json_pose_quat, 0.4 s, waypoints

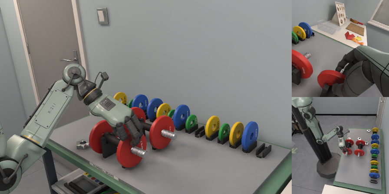R 443 140 130, 26 15 -95, 61 -79 4, 31, tips 19 31 148, 31 81 150, 4 82 150, -13 48 75. Base. Camera 387 -696 554, 13 93 -33, 98 -17 -8
{"arm": {"position": [0.443, 0.140, 0.130], "rotation": [0.030, -0.935, -0.320, -0.149], "gripper": 0.031, "thumb": [0.019, 0.031, 0.148], "index": [0.031, 0.081, 0.150], "middle": [0.004, 0.082, 0.150], "ring": [-0.013, 0.048, 0.075]}, "base": [0.000, 0.000, 0.000]}

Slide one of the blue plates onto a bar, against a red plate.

{"arm": {"position": [0.444, 0.140, 0.148], "rotation": [0.030, -0.935, -0.322, -0.148], "gripper": 0.030, "index": [0.031, 0.082, 0.150], "middle": [0.008, 0.081, 0.149], "ring": [-0.013, 0.049, 0.079]}}
